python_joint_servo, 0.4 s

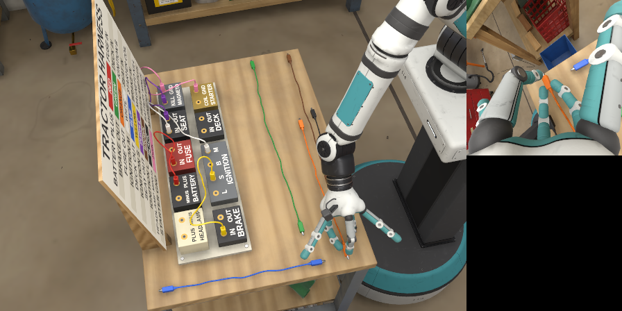R joints -24 33 127 93 40 29, 432 339 61, 1 70 -71, -1 -71 -70, 21, tips 0 -17 147, 111 -36 131, 12 15 147, -12 15 147, -112 -37 130. Torso joints 745. Base. Camera 731 748 1171, -6 -55 -84, -98 18 -5
arm.servo_j([-0.415, 0.576, 2.213, 1.620, 0.691, 0.511])
arm.gripper.move(0.021)
arm.move_thumb(0.000, -0.017, 0.147)
arm.move_index(0.111, -0.036, 0.131)
arm.move_middle(0.012, 0.015, 0.147)
arm.move_ring(-0.012, 0.015, 0.147)
arm.move_little(-0.112, -0.037, 0.130)
torso.move(0.745)
base.move(0.000, 0.000, 0.000)

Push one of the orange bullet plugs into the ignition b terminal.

arm.servo_j([-0.413, 0.557, 2.217, 1.597, 0.693, 0.537])
arm.gripper.move(0.006)
arm.move_index(0.113, -0.036, 0.129)
arm.move_middle(0.007, 0.014, 0.146)
arm.move_ring(-0.007, 0.014, 0.145)
arm.move_little(-0.112, -0.037, 0.129)
